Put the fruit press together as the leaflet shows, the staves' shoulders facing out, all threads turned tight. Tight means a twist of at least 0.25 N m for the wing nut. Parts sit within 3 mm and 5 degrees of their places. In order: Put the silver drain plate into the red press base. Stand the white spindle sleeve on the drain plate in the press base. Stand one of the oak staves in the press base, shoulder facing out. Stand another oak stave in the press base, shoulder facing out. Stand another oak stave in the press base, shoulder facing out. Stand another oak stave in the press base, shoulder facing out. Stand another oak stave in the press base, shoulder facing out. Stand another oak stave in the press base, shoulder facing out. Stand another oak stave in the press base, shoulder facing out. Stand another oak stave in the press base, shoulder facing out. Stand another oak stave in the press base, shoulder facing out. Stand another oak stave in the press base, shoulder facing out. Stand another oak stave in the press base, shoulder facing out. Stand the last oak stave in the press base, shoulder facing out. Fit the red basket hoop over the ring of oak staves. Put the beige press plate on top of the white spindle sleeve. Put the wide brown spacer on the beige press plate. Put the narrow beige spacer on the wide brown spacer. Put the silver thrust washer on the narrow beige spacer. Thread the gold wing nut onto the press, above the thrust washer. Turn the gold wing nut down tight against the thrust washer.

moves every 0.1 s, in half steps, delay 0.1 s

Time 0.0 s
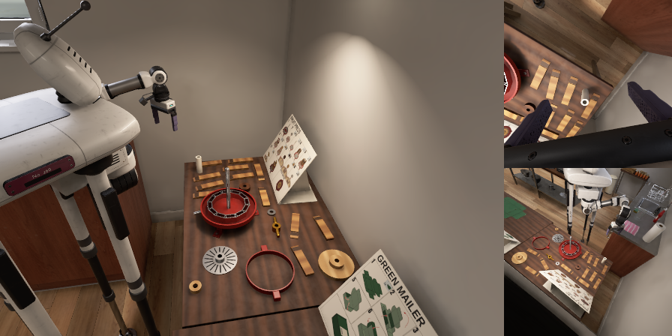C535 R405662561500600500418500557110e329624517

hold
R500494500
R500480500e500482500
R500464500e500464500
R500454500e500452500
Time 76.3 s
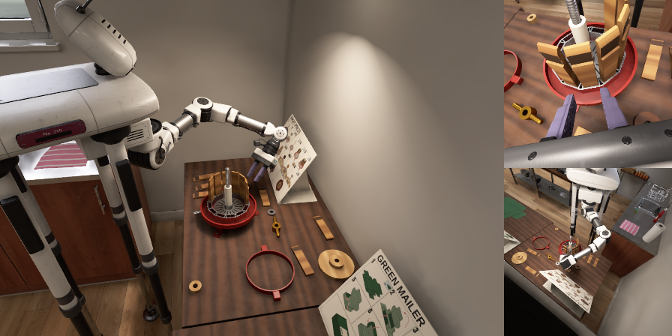C535 R505703520449571450431501572036e448641561

R550534549489422502500e454534520
R545554543489416504500e439548523
R539568536488416506500e427558522
R529568525488426506500e432550517
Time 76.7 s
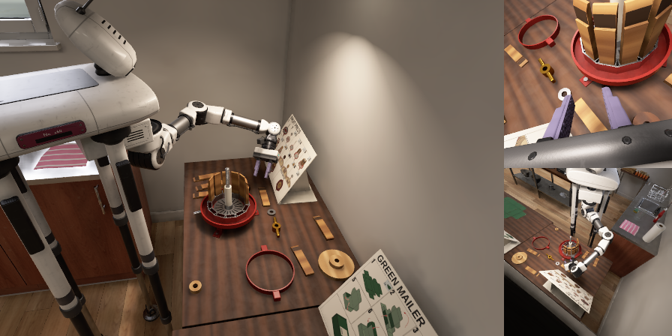C535 R514709529480566427404503529044e439648565

R519560515491442504500
R511552507496464501500
R506542501498484500500
R500530498500496500500
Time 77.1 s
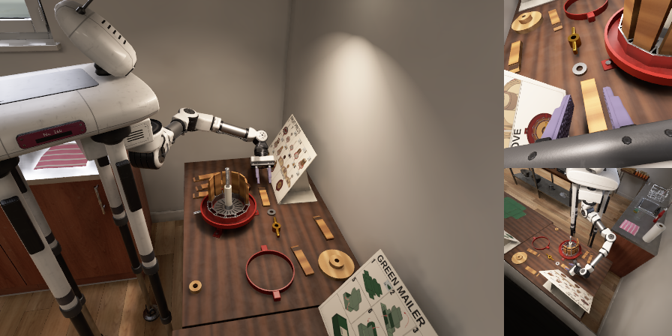C535 R519721533511561421401500487044e428657567

R498514500
hold
R500500500
hold
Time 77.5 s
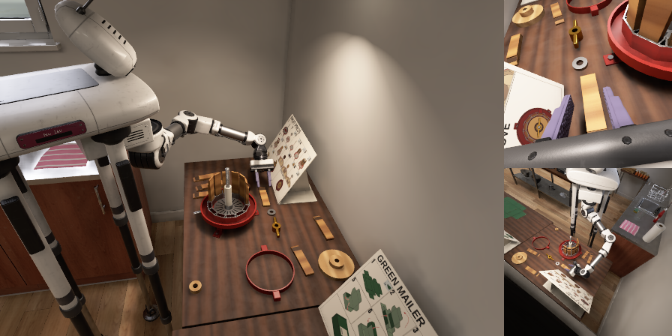C535 R519725533512561421401500485044e428659567

hold
R500520500
R500540500
R500550500
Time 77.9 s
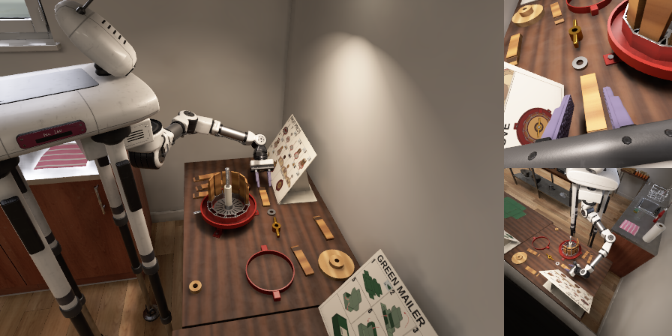C535 R519726533512561421401501485044e428660567

R500544500
R500532500
R500518500500500500460
R500508500500500500460
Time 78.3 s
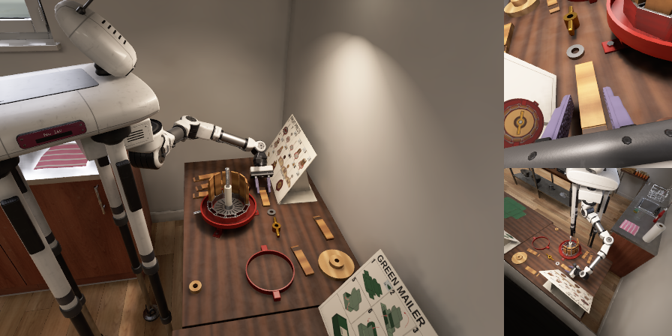C535 R519735533512560421401500485044e430666566

R500504500500500500460
hold
hold
R500500500500500500467
